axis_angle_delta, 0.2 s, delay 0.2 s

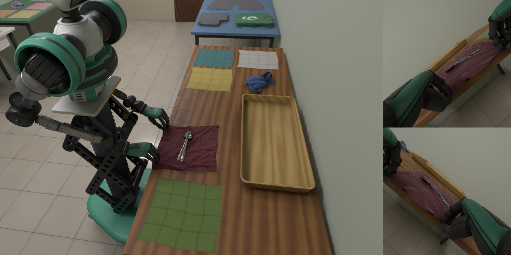R 252 -97 789, 44 9 -89, 88 16 45, 4, tips 15 38 124, 21 56 125, 4 59 125, -13 53 122, -27 55 109. L 245 115 789, 45 -7 -89, -87 16 -46, 0, tips 15 -41 123, 21 -55 125, 4 -57 125, -12 -52 122, -27 -53 109. Base. Camera 575 -858 1680, -14 74 -66, 99 15 -3

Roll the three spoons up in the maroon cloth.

right position: 0.1 0.0 -0.2; rotation: -0.05 1.00 -0.08 0.2; gripper: 0.4; thumb: -0.1 0.0 0.0; index: 0.0 0.1 0.0; middle: 0.0 -0.1 0.0; ring: 0.0 -0.1 0.0; little: 0.0 -0.1 0.0
left position: 0.1 0.1 -0.2; rotation: 0.31 0.91 -0.27 0.3; gripper: 0.1; thumb: 0.0 0.2 0.1; index: 0.0 0.2 -0.1; middle: 0.0 0.1 0.1; ring: 0.0 0.1 0.0; little: 0.0 0.0 0.0
base: 0.0 0.0 0.0
